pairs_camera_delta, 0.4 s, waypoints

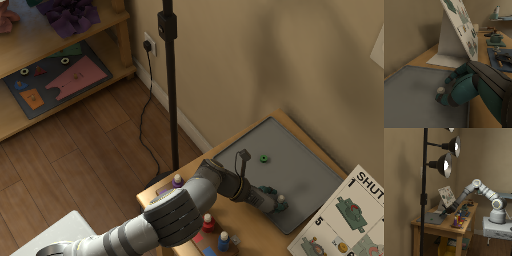R 224 181 1313, 61 3 79, 57 68 -47, 17, tips 13 18 104, 13 60 105, 6 36 62. Base. Camera 1214, 0 -56 -83

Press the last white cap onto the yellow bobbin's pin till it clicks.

position x=+6 y=+2 z=+10 rotation rx=+0.0 ry=+0.0 rz=-0.1 grip=-6 thumb thumb_x=+0 thumb_y=+4 thumb_z=+0 index index_x=+0 index_y=-5 index_z=+0 middle middle_x=+0 middle_y=+0 middle_z=-1 | base forward=+0 left=+0 turn_left=+0.0
